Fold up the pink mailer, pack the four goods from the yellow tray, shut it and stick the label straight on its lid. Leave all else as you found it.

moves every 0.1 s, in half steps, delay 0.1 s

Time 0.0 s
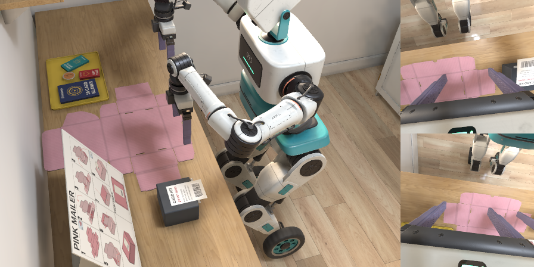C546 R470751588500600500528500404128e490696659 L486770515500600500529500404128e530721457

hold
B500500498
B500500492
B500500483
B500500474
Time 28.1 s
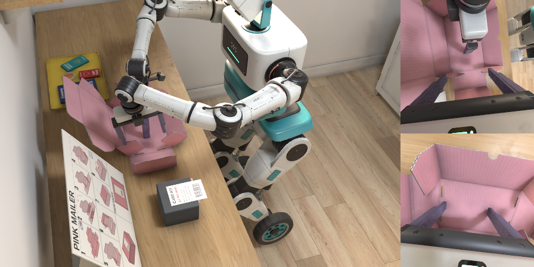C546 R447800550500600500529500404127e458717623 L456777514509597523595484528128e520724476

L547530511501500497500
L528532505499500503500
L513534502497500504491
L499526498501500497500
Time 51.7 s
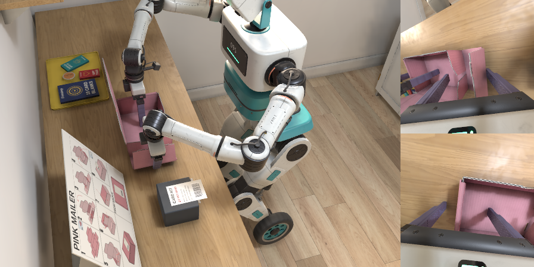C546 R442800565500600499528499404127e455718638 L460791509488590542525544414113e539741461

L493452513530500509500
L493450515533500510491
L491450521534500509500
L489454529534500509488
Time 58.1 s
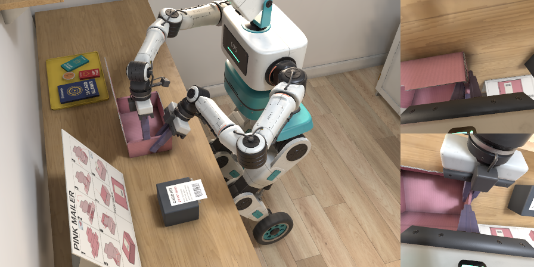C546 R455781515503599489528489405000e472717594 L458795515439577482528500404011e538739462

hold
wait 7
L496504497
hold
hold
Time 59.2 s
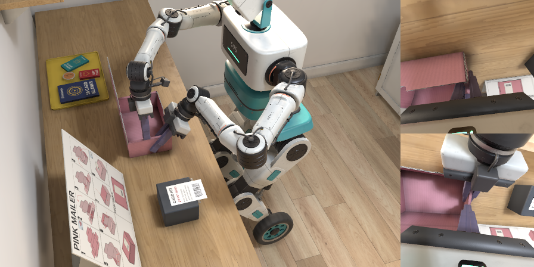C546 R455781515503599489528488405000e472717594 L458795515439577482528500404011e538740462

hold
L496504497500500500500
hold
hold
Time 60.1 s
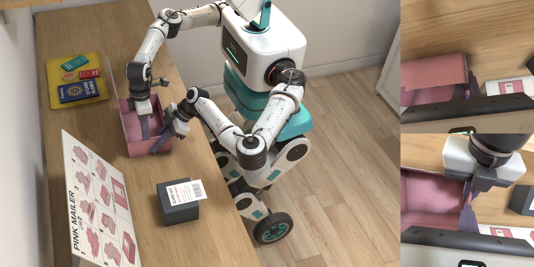C546 R455780514503599490528490405000e473716594 L458796514439578483527500404010e538740462

R478464606496500500500 L498472505
R478478610496500497529 L500470500500498500500
R485486586 L501442497
R491490562499500498500 L501418497
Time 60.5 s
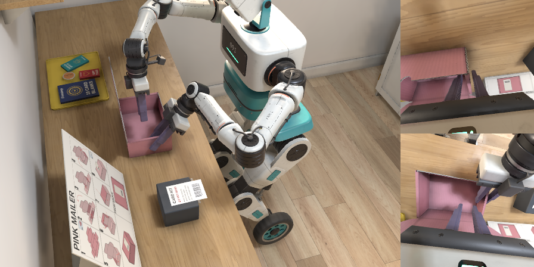C546 R451772534503599487528487405030e462709617 L458790515439577482528500404029e537737462

R494490572e488486575 L505430488502498499500
R493488600502500499506 L508456482508494498508
R493488617503500501500 L511476478520484496500
R494486622502500504519 L512490475534474491516
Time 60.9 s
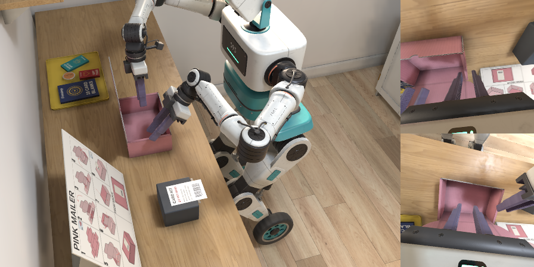C546 R449769551504599486528486405036e459706635 L459776513439578483531503405029e539730461

R487486623501500506500 L511494474542466489500
R478488622503500510520e522498611 L512492475543462488522
R458492614504498511500e525504596 L513492474542460486500
R436496603504498511520e523512579 L513492474541460484508
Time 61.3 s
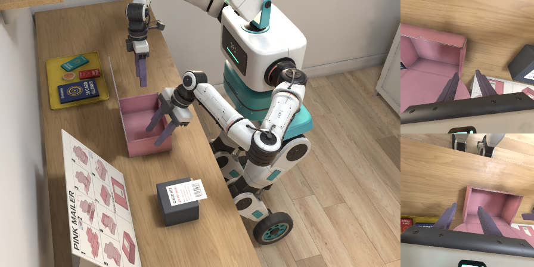C546 R446766578498599486529487405075e461706660 L462773507449585493553525419052e546731458

R411502583504500511500e513516550 L511492474541460480500
R391504559502500512519e504514520 L512492473539458479507
R380510536502500512500e493510492 L513494474538456477500
R375512518503500514507 L512492475535456476503
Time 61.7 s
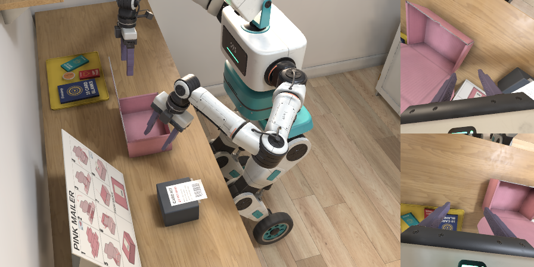C546 R428766596489599487531491405114e464709672 L465771502461592507578537450067e550731456

R373514505503500514500 L511492474534458475500
R374516498503500514500 L512492473531458474500
R374522494502500517500 L513492474530456472500
R378532494502498517500 L512492475529456470500
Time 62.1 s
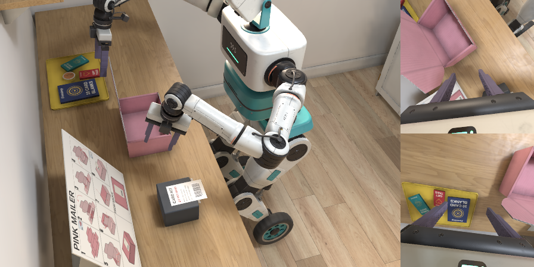C546 R400769598481598489532496405121e460712664 L467769496474594521595529488070e551731456

R397556495500500513500 L513492474527456467500
R423574497500500512500 L512492475523458467500
R456552499500500509500 L507494485514474479500
R485518497 L503498496505490493500
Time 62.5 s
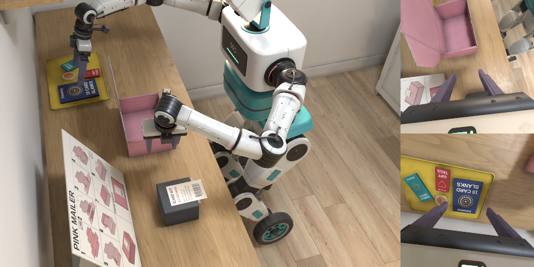C546 R379780597473596490532499405121e456719651 L470767491488593535597504525070e548731457

hold
L500500500
R499506498
R497528499
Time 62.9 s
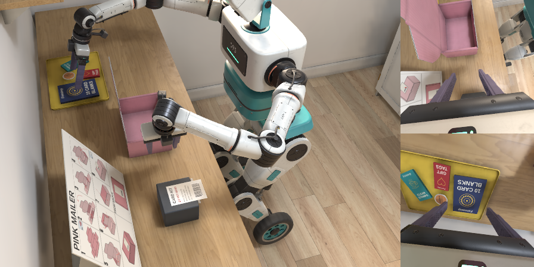C546 R377782597471595490532500405121e455720651 L471767490489592537596500529070e548731457

R496552497
R495562498
R496556497
R499544498
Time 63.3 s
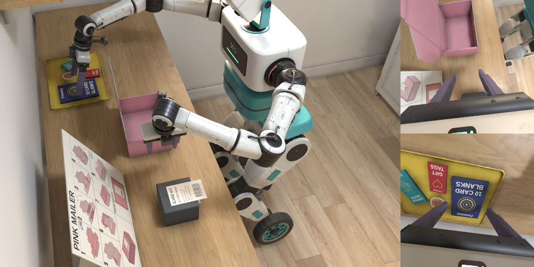C546 R376791597471595490532500405121e455725650 L471767490489593536596500529070e548730457

R500532500500500500477
R498518501
hold
R501500502
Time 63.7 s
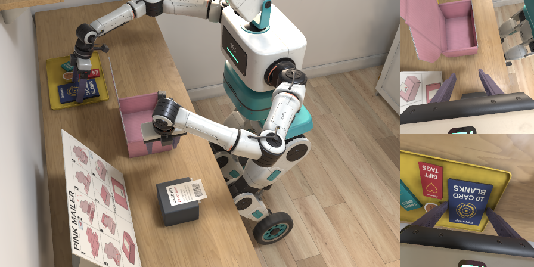C546 R376799597471595490532500405121e454728650 L471767490489593536596500529070e548730457

hold
hold
R500494500
R500474500
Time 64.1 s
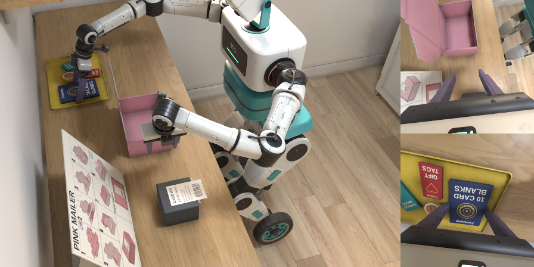C546 R376799597471595490532500405108e454728650 L471767490489593536596500529070e548730457

R500452500
R500442500e504468498
R500444500
R500466500
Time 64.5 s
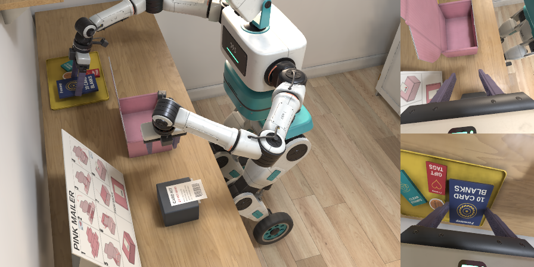C546 R376790597471595490532500405108e455724650 L471767490489593536596500529070e548730457

hold
R499500498
hold
hold
hold
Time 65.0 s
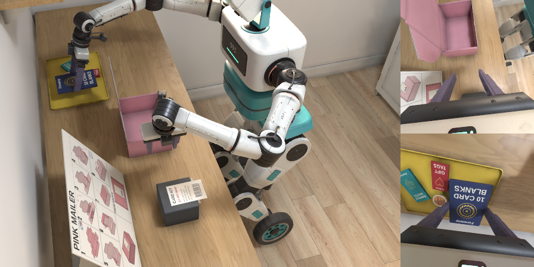C546 R376786597471595490532500405108e455722650 L471767490489593536596500529070e548730457

R513450500499514498500
R533404502499530494500
R570408503500544491500
R603444505500554491500
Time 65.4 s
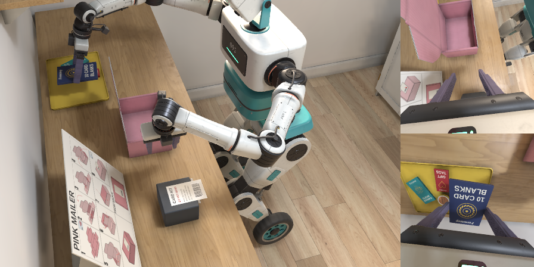C546 R381773597472596493517498402108e456716650 L471767490489593536596500529070e548730457

R621472509500560491500
R627486508500560491500e519468540
R630496504501560493500e517470527
R630500500501560493500e515472515
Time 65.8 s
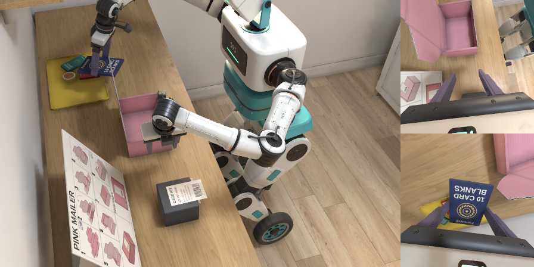C546 R407767598476597505473498404108e460708659 L471767490489593536596500529070e548730457

R628502487502560495500
R622502470503558496500
R611502444504558500500
R595504423505560502500
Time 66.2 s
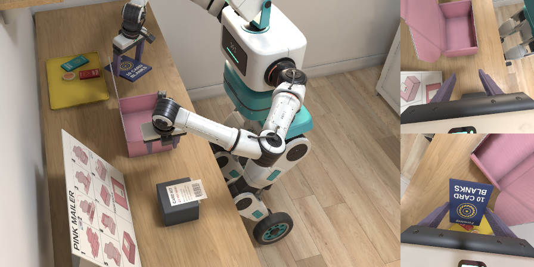C546 R433767594481597515434499425108e462702659 L471767490489593536596500529070e548730457

R572504402505558502500
R549504389505554504500e509486363
R531504381503546505500e521498359
R518508379503536505500e529514361
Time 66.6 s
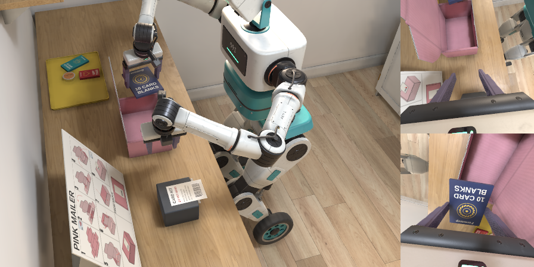C546 R448768572488596527409500459108e463698633 L471767490489593536596500529070e548730457

R508518377500520504500
R502528383499506503500 L500500500
R498550412499500503500
R494570447
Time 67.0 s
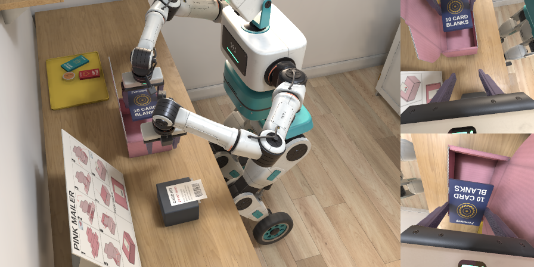C546 R450772547490595530404499472108e471704603 L471767490489593536596500529070e548730457

R493578474496500502500
R493578492
R497574499498500501500
R498566501
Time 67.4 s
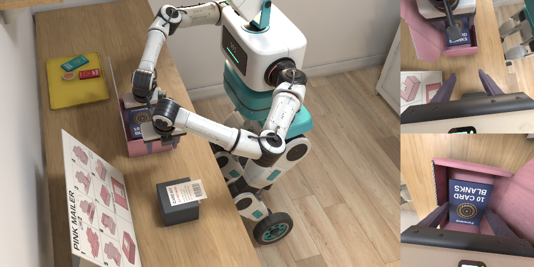C546 R449789542489595529404498472108e472714595 L471767490489593536596500529070e548730457

R500550500
R500532500500500500510
R502516499
R500504500
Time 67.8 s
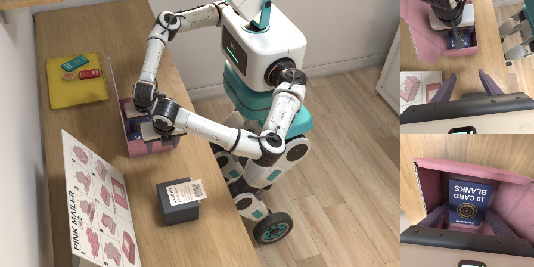C546 R449799542489595529404498472109e471720595 L471767490489593536596500529070e548730457

hold
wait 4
R498498501
hold
hold
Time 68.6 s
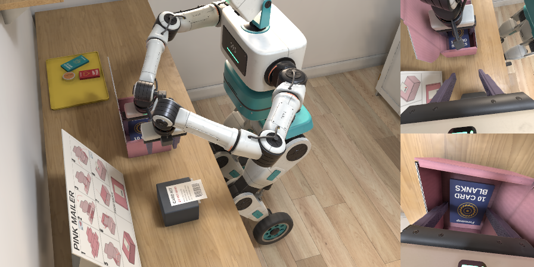C546 R449799542489595529404498472118e471720595 L471767490489593536596500529070e548730457

hold
R500452500
R501406502
R500392513
R499404532
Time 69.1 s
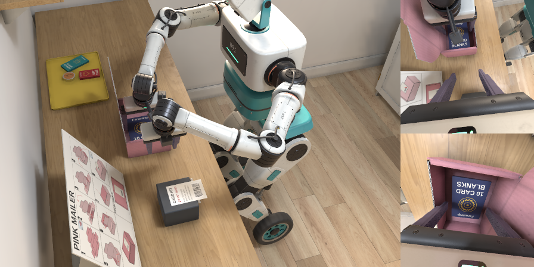C546 R449788542489595529404497472118e471715596 L471767490489593536596500529070e548730457

R497432570
R497458604500502500497e465444608
R495472621496506502500e469448626
R494474622495510503500
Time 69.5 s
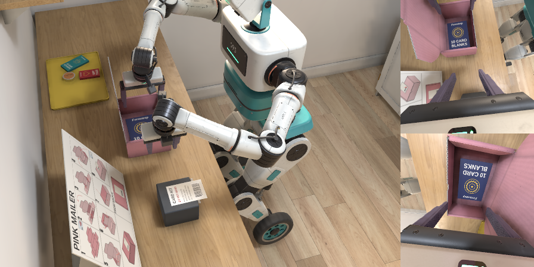C546 R448773556488595528404496472118e467702611 L471767490489592536596500529070e548730457

R485478620488516507500
R474480615482522510487
R458484612479526511500
R446490605477528512493
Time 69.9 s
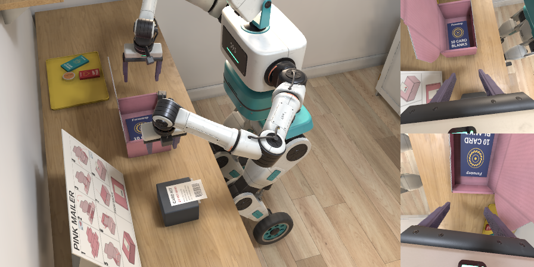C546 R445767582485597520402488484102e463696643 L471767490489592536596500529070e548731457

R432494596474530512500
R419496590474530512493e527530613
R411500583474528510500e528534594
R404502575474528510493e525540580
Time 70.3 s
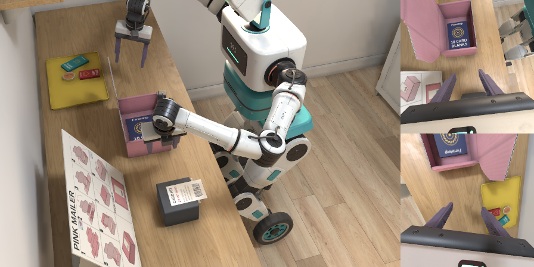C546 R430766604479598505403478509088e468701672 L471767490489592536596500529070e548731457

R400508571473528508500e520542562
R397508565473528508496e516538546
R395508562472528506500e511536533
R393510558469528506500e504532520
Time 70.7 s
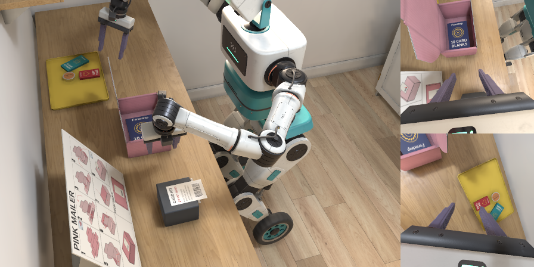C546 R408767619473596489408478534077e472710686 L471767490489593536596500529070e548730457

R392512557469528506500e499528510
R391514555469528506500
R391516555468526504500
R395526553469524501500
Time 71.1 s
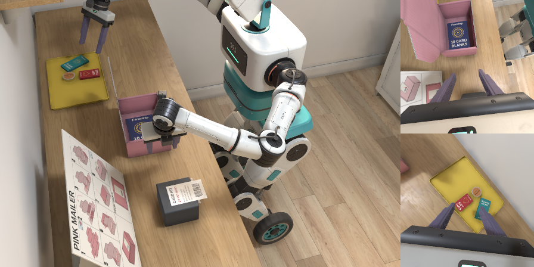C546 R385770632466590473419486556077e472716688 L471767490489593536596500529070e548730457

R407550546473522501500
R425570534479516503500
R457550517488510502500
R486518503496504502500
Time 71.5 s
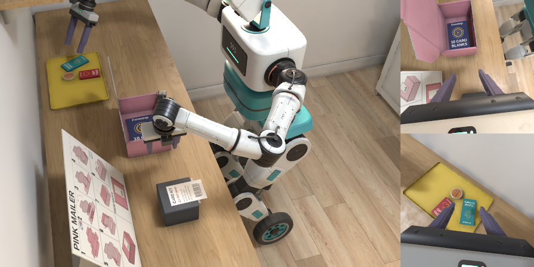C546 R365780643462584461429500570077e465725681 L471767490489593536596500529070e548730457

hold
hold
hold
R499500498
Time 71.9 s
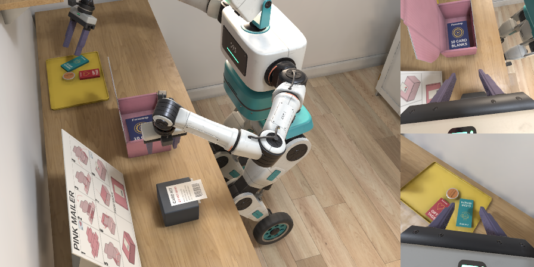C546 R363782643460583461430500571077e465726681 L471767490489593536596500529070e548730457

R501520497
R504556498500498500500
R504576500
R504568500500498500500
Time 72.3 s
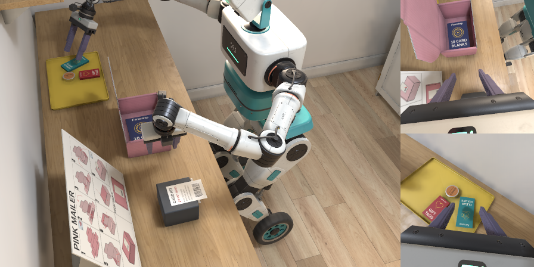C546 R364790643461583461429500571077e464728681 L471767490489593536596500529070e548730457

R502544499
R500518500
hold
hold
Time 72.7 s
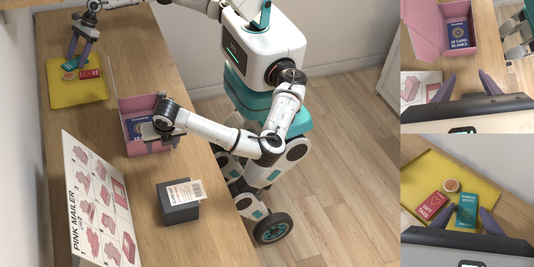C546 R364798643461583460429500570077e464733681 L471767490489593536596500529070e548730457

R500500500500500500469
hold
hold
hold
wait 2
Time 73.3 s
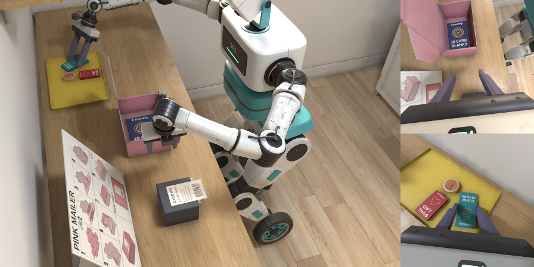C546 R364798643461583460429500570057e464733681 L471767490489593536596500529070e548730457

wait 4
R500488500
R500466500
R500448500
R500444500
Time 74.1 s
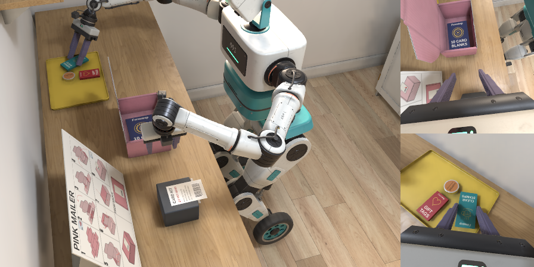C546 R364795643461583460429500570056e465731681 L471767490489593536596500529070e548730457

R500458500
R500480500
hold
R500500500
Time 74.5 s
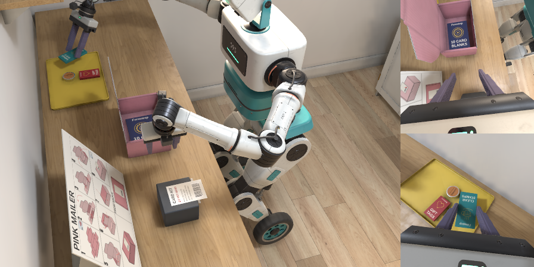C546 R364786643461583460429500570056e465728681 L471767490489593536596500529070e548730457

hold
R507474496e506480506
R518428490500504500500
R541410480499508498500
R566436466501510497500
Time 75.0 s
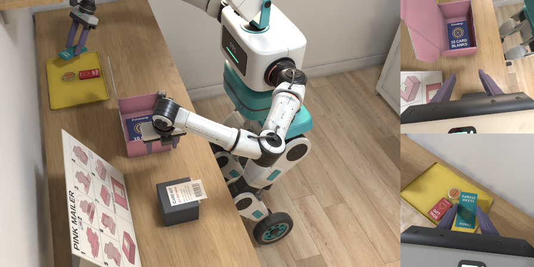C546 R366779642460583461430500571056e467724683 L470767490489593536596500529070e548730457

R583462457501510497500
R596478450501512497500
R605486445501514497500
R605494443501512497500
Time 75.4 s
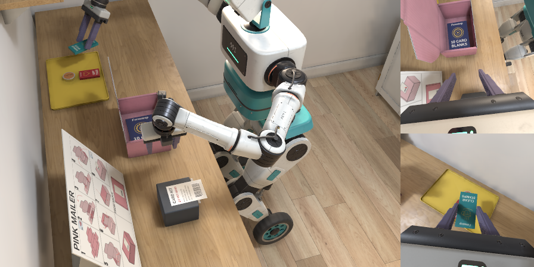C546 R383768633457583465436500577056e476719695 L471767490489593536596500529070e548730457

R605498443501512497500
R604500441499514498500
R605500438499514498500e509488504
R602500435501512497500
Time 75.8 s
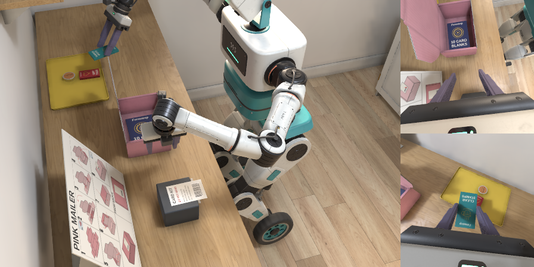C546 R406767621454583470445499584056e482720700 L471767490489593536596500529070e548730457

R597502431501512497500
R592504422499514498500
R586502416499514498500
R579502411499512498500e451438415
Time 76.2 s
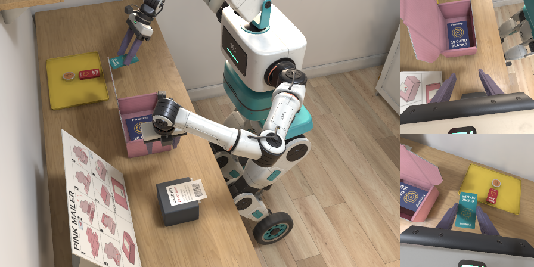C546 R427767606451583475454499589056e479714695 L471767490489593536596500529070e548731457

R571502404500512500500e450432393
R561502398500514500500e453436373
R551502393497514499500e462448359
R539502388497512499500e473460358
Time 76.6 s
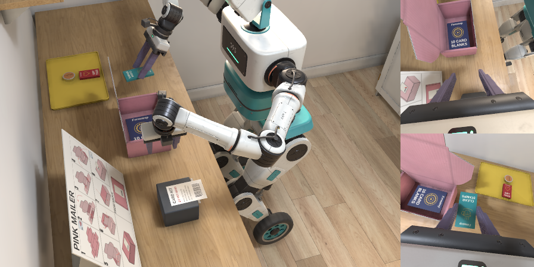C546 R443767585448583481463499593056e468700672 L471767490489593536596500529070e548731457

R529504386498510501500e485474356
R520502382498508501500e497486360
R515506380498506501500e504498370
R512512380e510510381
